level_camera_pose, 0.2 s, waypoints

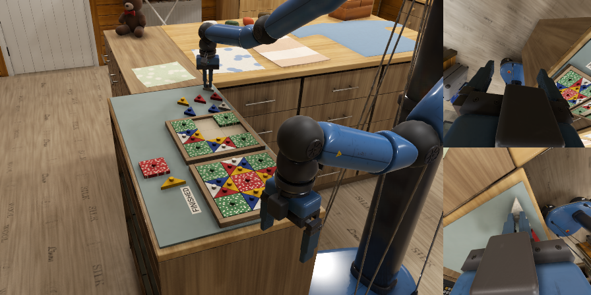R -48 695 1599, 0 100 0, 100 0 6, 12. L 133 558 555, 0 100 0, -62 0 79, 94. Base. Camera 1610, 1 54 84, 100 -2 0
R488674650500600500600500506012 L533639389500600500438500579094 B500500500

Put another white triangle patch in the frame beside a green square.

R488669649500600500600500506000
